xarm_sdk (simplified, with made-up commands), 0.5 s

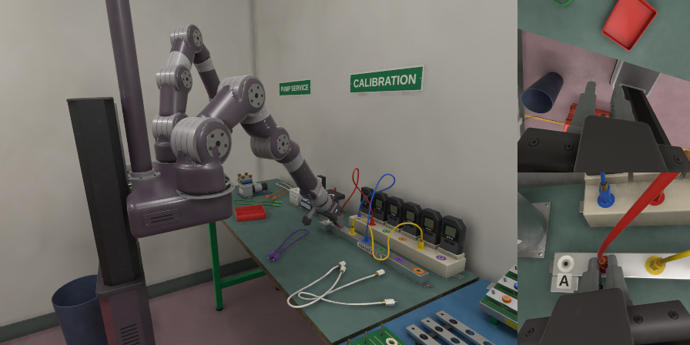R 605 5 52, 65 13 -75, 17 -99 -2, 12. L 295 397 303, 0 0 -100, 10 -99 0, 23. Base. Camera -95 -831 533, 40 88 -25, 90 -42 -5
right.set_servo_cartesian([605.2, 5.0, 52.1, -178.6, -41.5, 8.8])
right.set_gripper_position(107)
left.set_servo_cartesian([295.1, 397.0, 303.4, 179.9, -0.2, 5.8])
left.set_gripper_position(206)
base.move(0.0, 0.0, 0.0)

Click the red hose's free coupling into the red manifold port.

right.set_servo_cartesian([605.1, 5.0, 53.1, -178.7, -41.4, 8.8])
right.set_gripper_position(206)
left.set_servo_cartesian([294.5, 396.8, 303.3, 179.9, -0.2, 5.8])
